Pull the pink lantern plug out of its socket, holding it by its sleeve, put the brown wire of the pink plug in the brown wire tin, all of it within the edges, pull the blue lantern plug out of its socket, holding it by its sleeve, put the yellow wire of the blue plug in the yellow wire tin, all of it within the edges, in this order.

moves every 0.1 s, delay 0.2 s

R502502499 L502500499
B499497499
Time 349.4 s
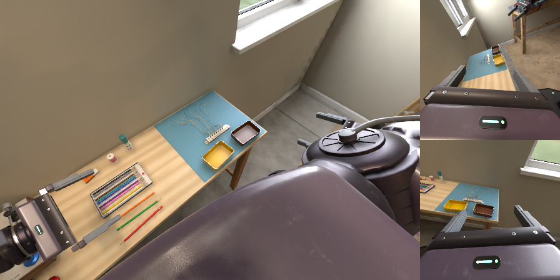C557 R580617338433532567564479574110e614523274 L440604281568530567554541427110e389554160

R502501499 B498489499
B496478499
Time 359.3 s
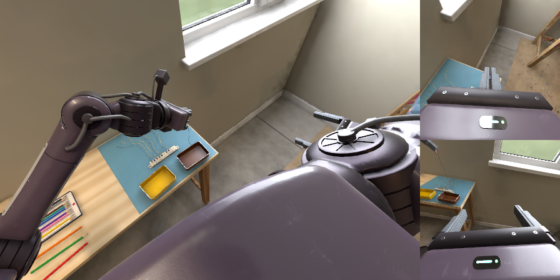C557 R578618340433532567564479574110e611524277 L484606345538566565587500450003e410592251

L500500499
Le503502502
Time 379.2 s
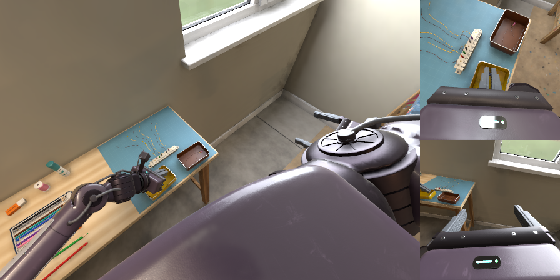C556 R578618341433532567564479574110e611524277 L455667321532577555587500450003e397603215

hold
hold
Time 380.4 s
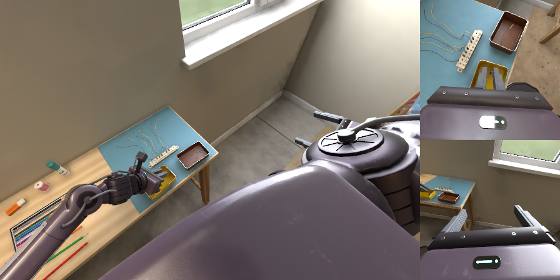C556 R578618341433532567564479574110e611524277 L454658318532577555587500450013e394600212

L481464467505500497540
L480466465505501496540
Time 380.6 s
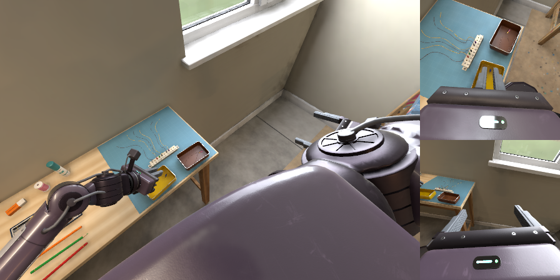C557 R578618340433532567564479574110e611524277 L450649313532576557587500450013e389596205

L480468466505501497540
L481469468505500497540
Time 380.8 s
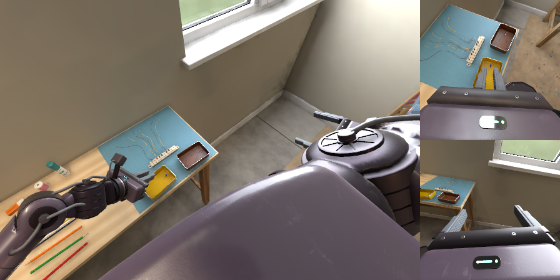C556 R578618341433532567564479574110e611524277 L446641306534573560587500450028e386590195

L484475473504500497540
L488481479503500498540
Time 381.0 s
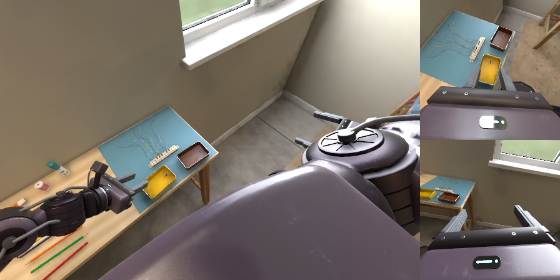C556 R578618341433532567564479574110e611524277 L442634299535570562587501450053e384582185

L492487486502500498538
L495492490502501499500
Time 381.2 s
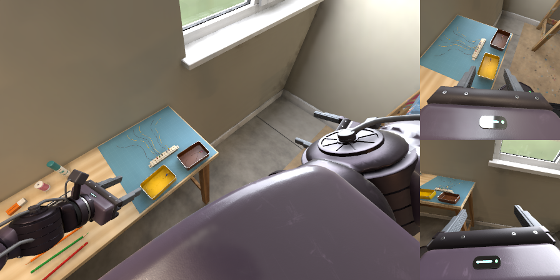C556 R578618341433532567564479574110e611524277 L438627293537567564587500450086e383576179

L497496493
L497498496
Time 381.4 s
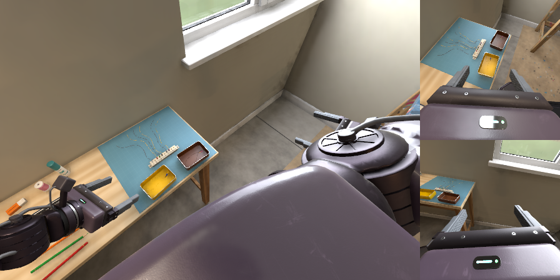C556 R578618341433532567564479574110e611524277 L437625291538566565586500450109e383573176

hold
L499500498
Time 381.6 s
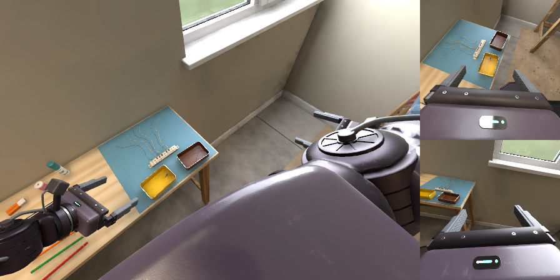C556 R578618341433532567564479574110e611524277 L436625290538566565586500450109e383572175

hold
hold
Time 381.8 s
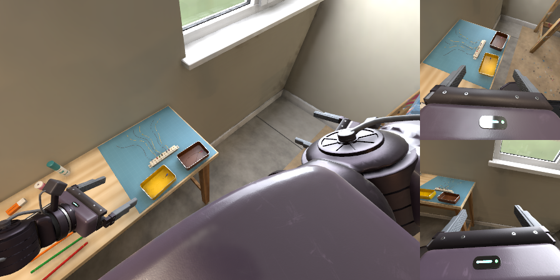C556 R578618341433532567564479574110e611524277 L436624290538566565586500449109e383571175

hold
hold
